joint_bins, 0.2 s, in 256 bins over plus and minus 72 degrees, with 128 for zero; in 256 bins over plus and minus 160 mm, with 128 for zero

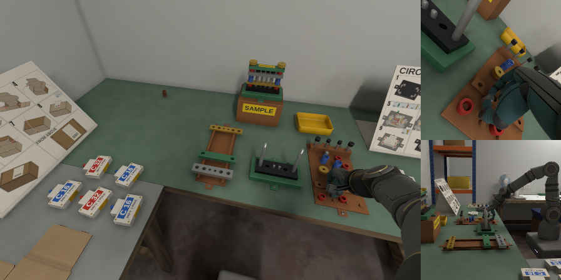R joints 3 -3 -20 128 36 25 -51, 436 -96 813, 0 4 -100, 100 -1 0, 2, tips 15 27 90, 15 47 91, 6 36 56. Torso joints 368. Base. Camera 20 178 1345, 71 17 -69, 23 -97 0

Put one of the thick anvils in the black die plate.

128 127 129 127 124 130 132 0 128 128 128 128 128 128 128 129 127 128 128 128 128
